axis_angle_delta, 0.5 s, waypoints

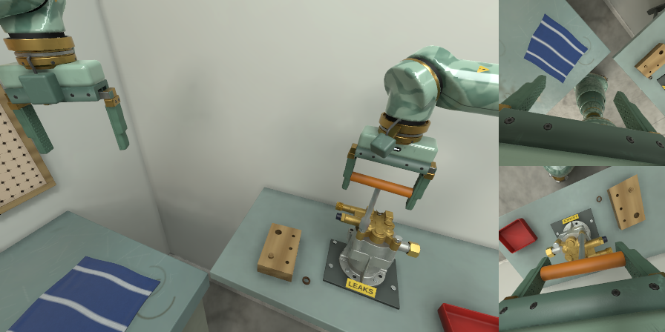R 477 -295 1125, 0 0 -100, 61 79 0, 104. L 516 221 1239, 0 0 -100, 0 -100 0, 110. Base. Camera 149 -10 1412, 84 -9 -54, -11 -99 0

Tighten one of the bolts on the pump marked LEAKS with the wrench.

right position: 0.0 0.0 -0.6; rotation: 0.08 -0.32 0.94 0.2; gripper: 9.3
left position: 0.0 0.0 0.0
